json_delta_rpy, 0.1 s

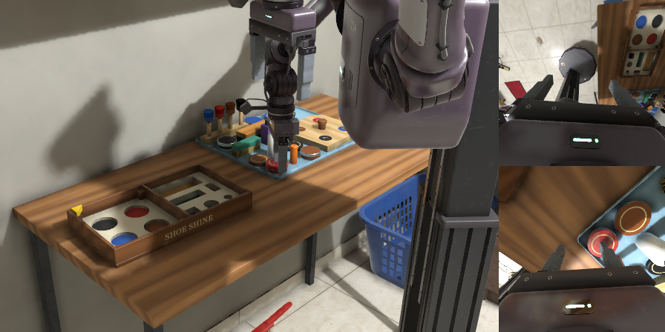R 216 -336 45, -1 10 -99, 6 -99 -10, 68. L 271 130 418, 0 0 -100, 52 -85 0, 110. Base. Camera 366 1067 734, -5 -89 -44, -100 5 1

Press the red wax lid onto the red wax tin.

{"right": {"position": {"x": 0.4, "y": -0.4, "z": -5.0}}, "left": {"position": {"x": -0.1, "y": 0.4, "z": 0.0}}}
